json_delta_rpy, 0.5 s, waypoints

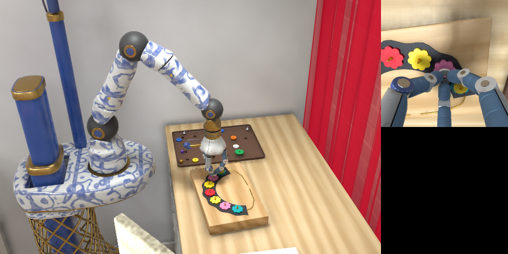R 442 -116 924, 1 0 -100, 52 85 1, 9, tips 0 -11 146, 12 7 147, -11 6 147. Base. Camera 245 -1366 1871, 8 85 -52, 99 -12 -4

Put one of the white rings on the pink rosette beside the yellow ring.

{"arm": {"position": {"x": 0.2, "y": -0.3, "z": -14.5}, "rotation": {"roll": 0.0, "pitch": -0.1, "yaw": 0.0}, "grip": 0.00, "thumb": {"thumb_x": 0.0, "thumb_y": 7.3, "thumb_z": -3.4}, "index": {"index_x": -10.9, "index_y": -5.5, "index_z": -5.7}, "middle": {"middle_x": 11.0, "middle_y": -6.2, "middle_z": -5.8}}}
